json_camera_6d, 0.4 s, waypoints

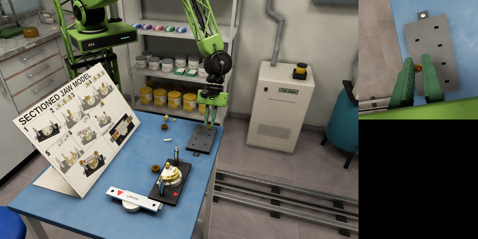R 113 31 985, -12 99 12, -96 -15 24, 14. Base. Camera 1513, -1 -82 -57
{"arm": {"position": [0.113, 0.031, 0.985], "rotation": [-0.256, 0.084, -0.963, -0.959, -0.149, 0.242], "gripper": 0.014}, "base": [0.000, 0.000, 0.000]}

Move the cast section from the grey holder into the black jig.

{"arm": {"position": [0.086, -0.016, 0.894], "rotation": [0.078, 0.038, -0.996, -0.988, 0.139, -0.072], "gripper": 0.000}, "base": [0.000, 0.000, 0.000]}
